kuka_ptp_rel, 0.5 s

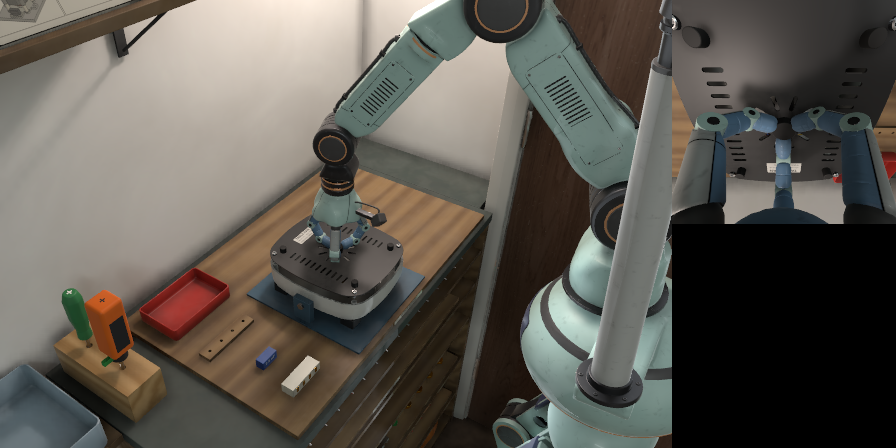R joints -18 28 110 -3 36 -40, 439 142 110, 1 0 -100, 50 87 1, 18, tips 0 -17 131, 15 9 132, -15 8 131. Torso joints 299. Base. Camera -89 901 892, 45 -65 -61, -82 -57 0

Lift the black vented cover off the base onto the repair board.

PTP_REL {A1 -0.07, A2 -1.01, A3 -0.25, A4 0.09, A5 1.26, A6 -0.05}
GRIP(3.3)
SET_thumb({thumb_x 0.0, thumb_y 5.0, thumb_z -6.0})
SET_index({index_x -5.8, index_y -3.1, index_z -10.0})
SET_middle({middle_x 5.1, middle_y -3.9, middle_z -9.1})
